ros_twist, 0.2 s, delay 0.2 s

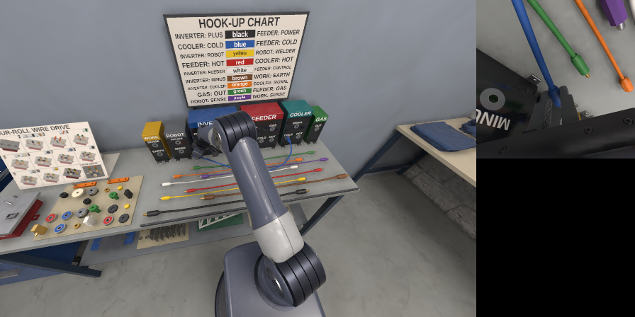R 656 285 61, 25 36 -90, -91 40 -10, 16. Base. Head -8 48. Camera 20 144 718, 66 -9 -74, -14 -99 0

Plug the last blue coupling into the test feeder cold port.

twist: {linear: {x: -0.072, y: -0.168, z: 0.165}, angular: {x: 0.01, y: 0.03, z: -0.53}}
gripper: {position: 0.000}
cmd_vel: {linear: {x: 0.000, y: 0.000}, angular: {z: 0.00}}
head: {pan: 0.00, tilt: 0.00}
